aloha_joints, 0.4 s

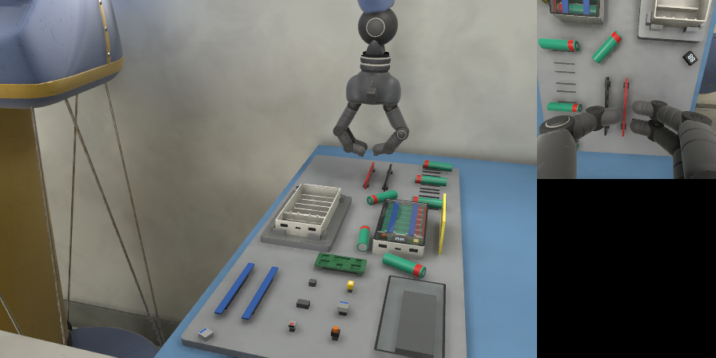R joints 99 11 -116 94 -65 7 -1, 752 61 75, 0 0 -100, -99 12 0, 12, tips 0 -18 158, 15 16 160, -15 16 160. Torso joints 729. Base. Camera 739 -1048 433, -17 92 -36, 98 18 0
[1.736, 0.194, -2.031, 1.643, -1.134, 0.124, -0.009, 0.08, 0.000, -0.018, 0.158, 0.015, 0.016, 0.160, -0.015, 0.016, 0.160, 0.729, 0.000, 0.000, 0.000]

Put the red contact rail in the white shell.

[1.711, 0.175, -2.037, 1.615, -1.121, 0.108, -0.016, 0.08, 0.000, -0.018, 0.158, 0.015, 0.016, 0.160, -0.015, 0.016, 0.160, 0.729, 0.000, 0.000, 0.000]
